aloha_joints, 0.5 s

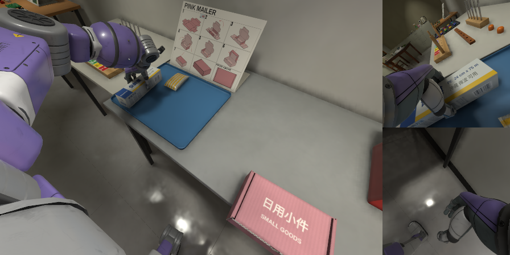R joints 2 47 -52 73 5 -20 140, 28 -304 437, -10 60 -80, 13 -78 -61, 45, tips 15 17 124, 21 77 125, 4 77 125, -13 77 122. L joints 113 58 -111 66 60 -75 113, 533 545 799, 0 0 -100, 5 -100 0, 55, tips 15 -11 124, 21 -80 125, 4 -82 125, -12 -81 122. Torso joints 387. Base. Head 32 54. Camera 162 38 1256, 50 30 -81, 52 -85 0
[1.973, 1.012, -1.941, 1.152, 1.052, -1.306, 1.978, 0.57, 0.015, -0.011, 0.124, 0.021, -0.080, 0.125, 0.004, -0.082, 0.125, -0.012, -0.081, 0.122, 0.031, 0.812, -0.907, 1.271, 0.091, -0.353, 2.449, 0.47, 0.015, 0.017, 0.124, 0.021, 0.077, 0.125, 0.004, 0.077, 0.125, -0.013, 0.077, 0.122, 0.387, 0.000, 0.000, 0.000, 0.551, 0.949]

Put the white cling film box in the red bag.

[2.006, 1.034, -1.930, 1.186, 1.047, -1.345, 1.965, 0.40, 0.017, -0.043, 0.119, 0.020, -0.062, 0.122, 0.004, -0.072, 0.124, -0.012, -0.077, 0.121, 0.031, 0.812, -0.907, 1.270, 0.090, -0.351, 2.449, 0.47, 0.015, 0.017, 0.124, 0.021, 0.077, 0.125, 0.004, 0.076, 0.125, -0.013, 0.077, 0.122, 0.387, 0.000, 0.000, 0.000, 0.551, 0.949]
